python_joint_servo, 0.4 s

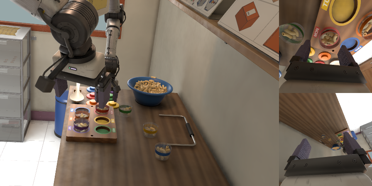R joints 46 113 -70 123 113 -60 -84, 255 -507 472, 2 31 -95, -100 7 0, 94. L joints -15 57 -66 117 6 -59 18, 69 279 98, 0 0 -100, -83 -56 0, 79. Torso joints 630. Base. Camera 503 -1142 775, -17 91 -39, 96 24 13
right.servo_j([0.803, 1.980, -1.222, 2.145, 1.968, -1.050, -1.460])
right.gripper.move(0.094)
left.servo_j([-0.265, 0.994, -1.148, 2.045, 0.112, -1.031, 0.315])
left.gripper.move(0.079)
torso.move(0.630)
base.move(0.000, 0.000, 0.000)

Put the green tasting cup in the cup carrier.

left.servo_j([-0.091, 1.103, -1.159, 2.004, 0.347, -0.946, 0.019])
left.gripper.move(0.087)
